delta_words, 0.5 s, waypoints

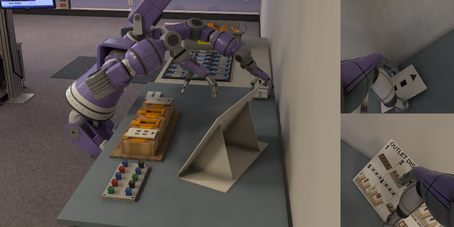R 105 596 1603, 0 100 0, 98 0 -19, 96, tips 15 -12 123, 21 106 124, 4 106 125, -13 107 122. L 468 826 2218, 0 100 0, -99 0 15, 66, tips 15 -5 124, 24 -85 125, 6 -86 125, -10 -40 64. Base. Camera 843, 0 39 92, 100 0 0

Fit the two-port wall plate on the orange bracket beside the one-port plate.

Rt500500500i500500500m500500500r500500500 L up 38 close 15t500491500i499506500m500506499r500499495 B500500500
